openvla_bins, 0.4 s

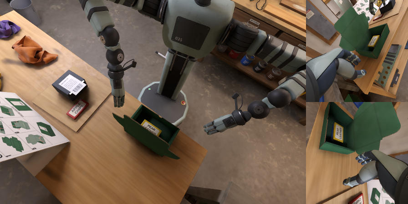R -158 -23 733, -24 41 88, 22 91 -36, 68, tips 13 -2 105, 18 80 106, 4 80 105, -10 80 102. L 254 107 701, -31 34 89, 86 -31 41, 26, tips 13 -20 104, 17 -59 105, 4 -59 105, -10 -59 102. Base. Camera 805, 11 -44 -89

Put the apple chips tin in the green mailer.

75 125 124 137 111 71 217 128 128 128 128 128 128 128 128 128 128 128 128 128 128 128 128 128 128 84 128 128 128 128 128 128 128 128 128 128 128 128 128 128 128
